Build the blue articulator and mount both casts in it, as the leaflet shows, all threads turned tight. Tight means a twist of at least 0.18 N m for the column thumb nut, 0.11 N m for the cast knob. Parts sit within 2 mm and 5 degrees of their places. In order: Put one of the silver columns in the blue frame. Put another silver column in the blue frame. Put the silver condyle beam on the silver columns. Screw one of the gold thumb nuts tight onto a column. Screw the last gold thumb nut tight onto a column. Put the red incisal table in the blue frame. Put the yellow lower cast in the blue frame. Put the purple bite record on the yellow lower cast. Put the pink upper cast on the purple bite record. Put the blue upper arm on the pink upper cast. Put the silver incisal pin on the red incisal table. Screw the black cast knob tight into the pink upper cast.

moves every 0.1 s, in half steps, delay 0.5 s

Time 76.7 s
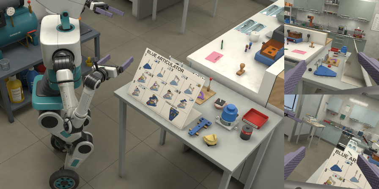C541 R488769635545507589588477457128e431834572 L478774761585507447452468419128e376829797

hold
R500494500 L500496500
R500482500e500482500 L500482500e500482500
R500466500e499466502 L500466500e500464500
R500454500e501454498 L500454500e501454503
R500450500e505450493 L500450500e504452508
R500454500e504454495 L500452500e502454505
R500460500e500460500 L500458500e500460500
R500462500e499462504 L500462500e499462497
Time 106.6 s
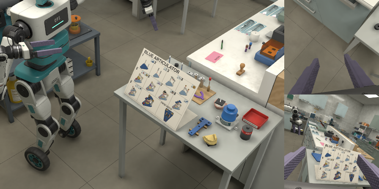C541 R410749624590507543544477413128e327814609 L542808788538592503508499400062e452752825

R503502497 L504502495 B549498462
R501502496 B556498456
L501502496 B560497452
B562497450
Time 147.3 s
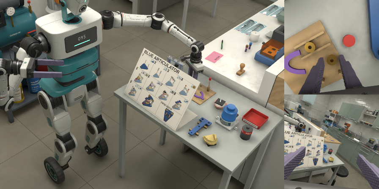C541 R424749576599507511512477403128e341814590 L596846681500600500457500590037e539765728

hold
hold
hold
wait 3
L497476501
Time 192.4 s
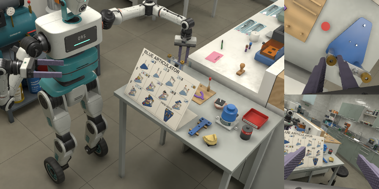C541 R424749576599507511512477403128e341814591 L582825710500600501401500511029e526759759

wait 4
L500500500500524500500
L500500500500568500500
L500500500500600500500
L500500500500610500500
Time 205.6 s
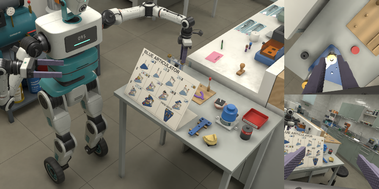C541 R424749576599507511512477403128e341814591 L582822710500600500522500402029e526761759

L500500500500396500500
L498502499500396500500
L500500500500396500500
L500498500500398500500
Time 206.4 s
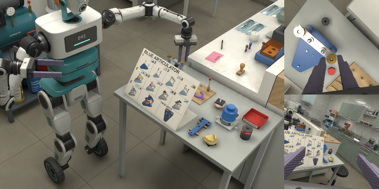C541 R424749576599507511512477403128e341814591 L582822709500600500598500522029e526761759

L500502500500396500500
L500500500498396499500
L500500500498398499500
L500500500500398500500
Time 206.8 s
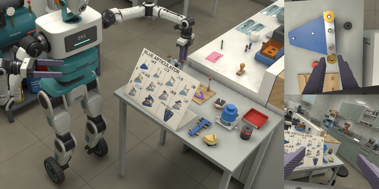C541 R424749576599507511512477403128e341814591 L582822709500600500554499584029e526761759

L500500500500396500500
L500500500500396500500
L500500500500396500500
L500500500500396500500
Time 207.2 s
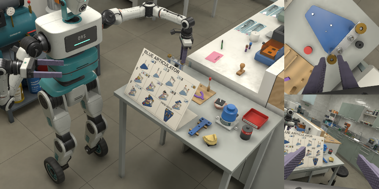C541 R424749576599507511512477403128e341814591 L582822709500600500479500598029e526761759

L500500500499398497500
L500500500499398497500
L500506500500420500500
L500518500499460502500
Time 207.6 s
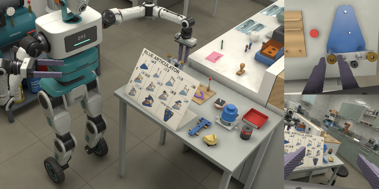C541 R424749576599507511512477403128e341814591 L582822710500600500416500554029e526761759

L500522500500490500500
hold
hold
hold
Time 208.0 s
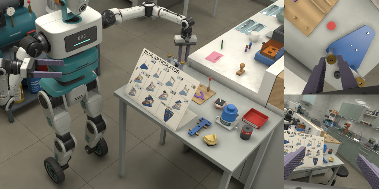C541 R424749576599507511512477403128e341814591 L582822710501600500402501480029e526761759

hold
L500500500500500500471
hold
hold
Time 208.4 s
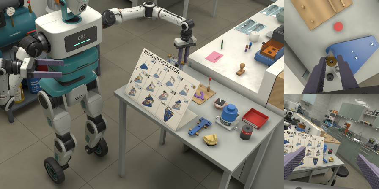C541 R424749576599507511512477403128e341814591 L582826710500600500407500463029e526761759

hold
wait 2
L500500500500524500500
L500500500500568500500
L500500500500598500500
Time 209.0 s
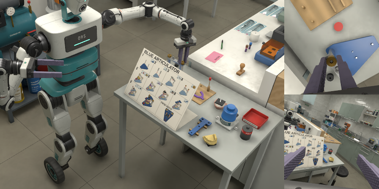C541 R424749576599507511512477403128e341814591 L582825710500600500407501463024e526761759

L500500500502606501500
L500500500502606501500
L500502500500608500500
L500500500500608500500
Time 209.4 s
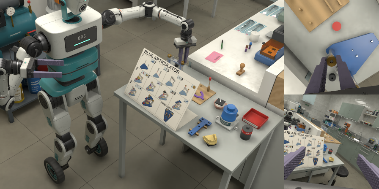C541 R424749576599507511512477403128e341814591 L582825710501600500403501477023e526761759

L500502500500608500500
L500502500500608500500
L500502500500608500500
L502502501500608500500
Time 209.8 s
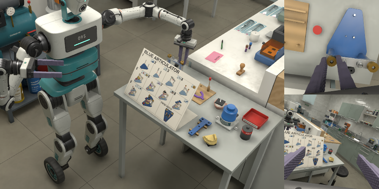C541 R424749576599507511512477403128e341814591 L582825709500600501415500553023e526762759

L502502501500608500500
L502502501500608500500
L502502501500608500500
L502502501500608500500
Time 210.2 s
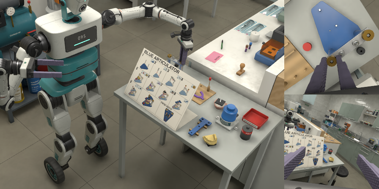C541 R424749576599507511512477403128e341814591 L582825709500600501480499598023e526762759

L500502500502608501500
L500502500502582501500
L500502500500542500500
hold
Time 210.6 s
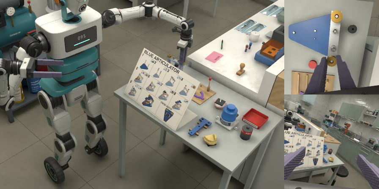C541 R424749576599507511512477403128e341814591 L582825710500600500558499582023e525761759

hold
L500502500500504500521
hold
hold
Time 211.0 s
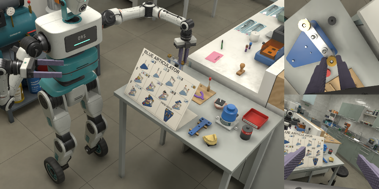C541 R424749576599507511512477403128e341814591 L582825710500600501595500530023e526762759

hold
hold
hold
hold
hold
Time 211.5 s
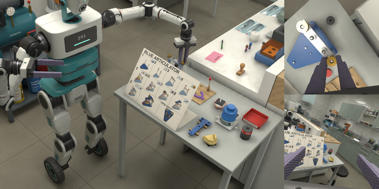C541 R424749576599507511512477403128e341814591 L582826710500600500596500528025e525761759

L501480496
L501464490496498499500
L499474472487494495500
L496496456480490491500
L498512446476488489500
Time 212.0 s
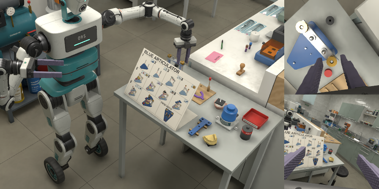C541 R424749576599507511512477403128e341814591 L582826710500600500596500527044e525761759

L497522442474486491500
L497538442472488490500
L498554446473488492500
L500562460479492494500
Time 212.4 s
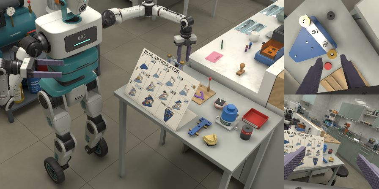C541 R424749576599507511512477403128e341814591 L582821705503600494595499530044e525760760

L501562475487496495500
L500552487
L499538496498498499500
L500520500
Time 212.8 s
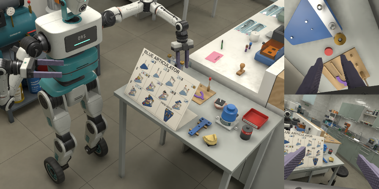C541 R424749576599507511512477403128e341814591 L581828693512596476592498539044e522754764

hold
L500500500
hold
L500502500
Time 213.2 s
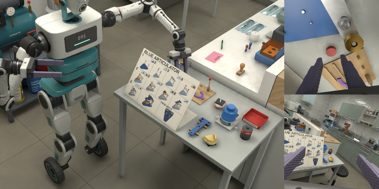C541 R424749576599507511512477403128e341814591 L581840688515594468591500542044e522756763

L500516500
L500532500500502500500
L503536499
L503530499
L500518500
hold
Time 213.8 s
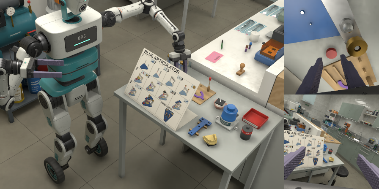C541 R424749576599507511512477403128e341814591 L581841688515594468590500543044e523757763

hold
hold
L500500500498500499460
L500500500498500499460
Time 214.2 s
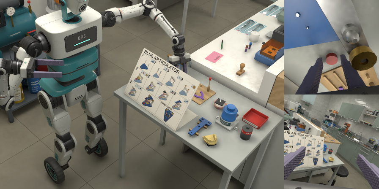C541 R424749576599507511512477403128e341814591 L581848688515594468591500542044e524760762

L500500500500500500460
hold
L500498500500500500462
hold
L500500500
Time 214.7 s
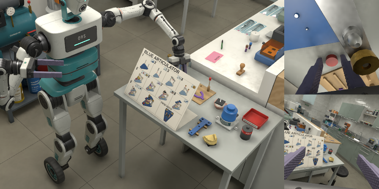C541 R424749576599507511512477403128e341814591 L581849688515593467591500542044e524760762

hold
hold
hold
hold
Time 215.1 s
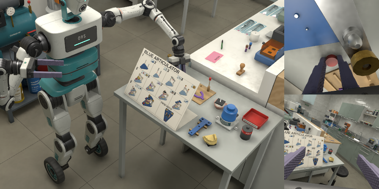C541 R424749576599507511512477403128e341814591 L581849688515593467591500542029e523760762

hold
L496478501
L489456502
L462448510500504500500
L433454516500510500500e469428527
L412468522500512500500
L403482523499512502500
L405500521501512503500
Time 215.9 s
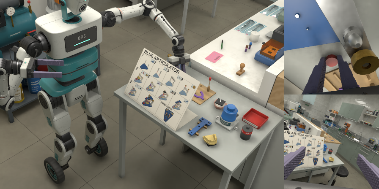C541 R424749576599507511512477403128e341814591 L581847688515593467591500542028e523759762

L419514518499510502500
L447526513499506502500
L472530507
L489522502
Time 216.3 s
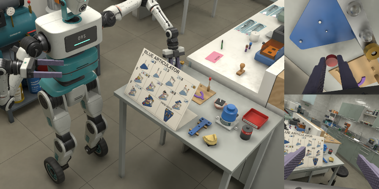C541 R424749576599507511512477403128e341814591 L568837691514593467593499537028e517744768

L498508499500502500500
hold
hold
L503506499
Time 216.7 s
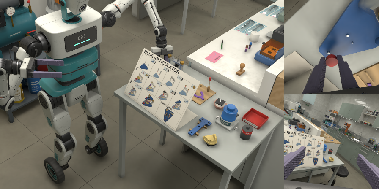C541 R424749576599507511512477403128e341814591 L551840695512593466595499531028e510733770

L505510498498500499500
L504512499
L502510501498500499500
L500510500
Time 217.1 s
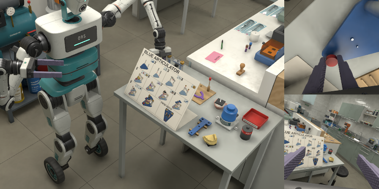C541 R424749576599507511512477403128e341814591 L550842695511593466596500530028e511734770

L501508498
L501506498
hold
hold
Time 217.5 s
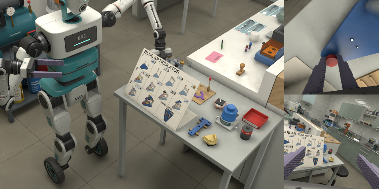C541 R424749576599507511512477403128e341814591 L551844695511593465596500530028e512735770

L501504498500500500540
L501504498500500500540
L501504498500500500540
L501504498500500500540
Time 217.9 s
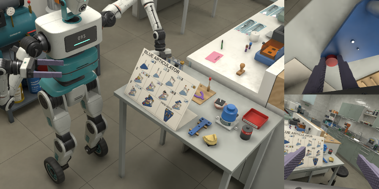C541 R424749576599507511512477403128e341814591 L550846695511593464596500529028e512736770

L500502500500500500540
L498502499500500500526
hold
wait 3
L500478500
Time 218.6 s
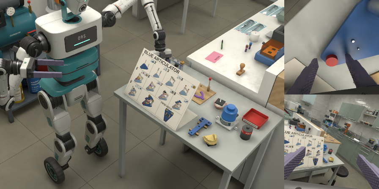C541 R424749576599507511512477403128e341814591 L550846695511593464596500529068e513736769

L500454500
L500430500
L500416500
L500404500
L498400499
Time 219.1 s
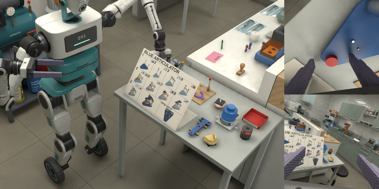C541 R424749576599507511512477403128e341814591 L551846695511593464596500530084e513736769

L500398500
L500398500
L500398500
L501400498
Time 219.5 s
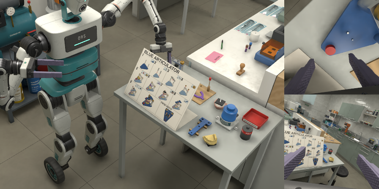C541 R424749576599507511512477403128e341814591 L551832695512593464596499530084e506729772

L501400498
L500400500
L500406500e491484495
L501418498e494482492
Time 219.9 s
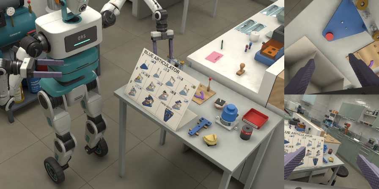C541 R424749576599507511512477403128e341814591 L551809695511593464596500530084e497724775

L501436498
L502456501
L502478501
hold
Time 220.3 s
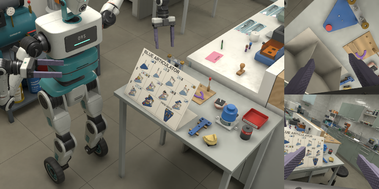C541 R424749576599507511512477403128e341814591 L550787695511593464596500529084e493722776

hold
L500500500
L500500500
B499500499
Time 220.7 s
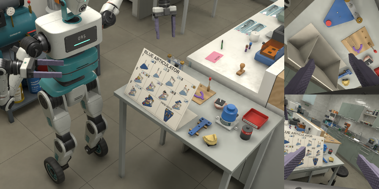C541 R424749576599507511512477403128e341814591 L550773695511593464596500529084e493719774

B498500494
B497500487
B496500480
B495500473
R498500499 L499500497 B494500467
B492500461
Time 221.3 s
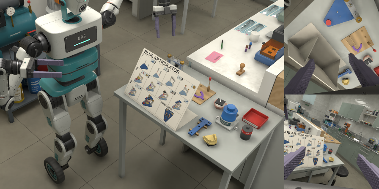C541 R424749576599507511512477403128e341814591 L551771695511593464596500529084e493719774

B491501455
B490501449
B488501444
B487500439
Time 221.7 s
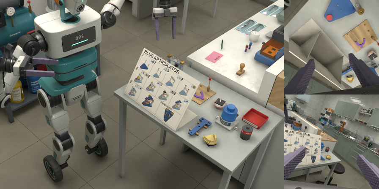C541 R415749577600507504505477403128e335814596 L550771687509593464597500523084e497719770

R497500501 B487500435
B486501430
L501500498 B485501427
B485501424
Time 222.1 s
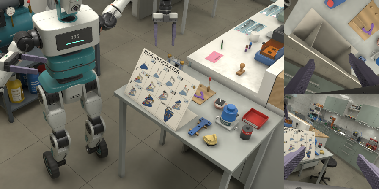C541 R398749581599507489491477403128e321814610 L546771670503593463600500508084e506719761

B485501421
B484502419
B483502418
L500500500 B483501417
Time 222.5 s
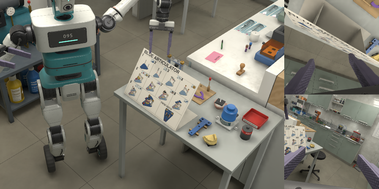C541 R373749590595507469472477407128e305814634 L537771647496593463599500488084e516719745

B483501416
B483501417
B483501418
B484501419
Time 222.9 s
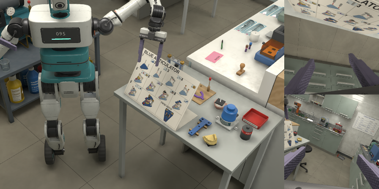C541 R351749605586507450453477415128e293814666 L523771625488593465594500467084e524719723

B484501420
B485501423
B485501426
B486501430
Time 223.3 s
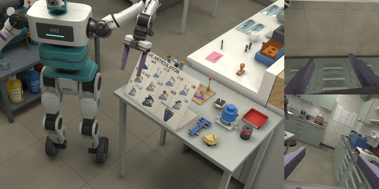C541 R327749632569507428430477432128e289814702 L498771602478593470581500442084e527719699

L502500501 B487501434
B487501438
B488501442
B490501447
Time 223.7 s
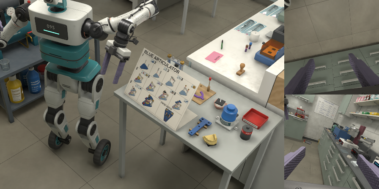C541 R313749659549507413416477451128e293814737 L472771589472593476565500424084e523719676

B491500453
B492500460
B493500466
R501500498 L502500501 B494500472
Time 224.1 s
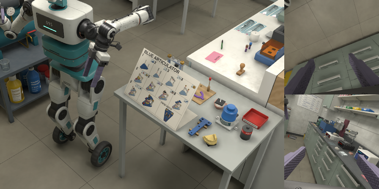C541 R307749683531507405408477468128e303814764 L449771584468593482548500412084e516719658

L503500499 B495500478
B497500485
R501500498 B499500492
hold
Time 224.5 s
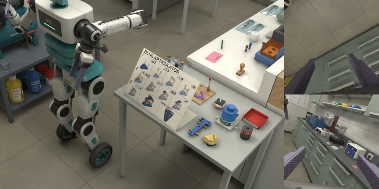C541 R306749699519507402405477480128e314814783 L434771582466593486537500407084e509719646

B503500504
L502500501 B507500510
B511500516
B514501521
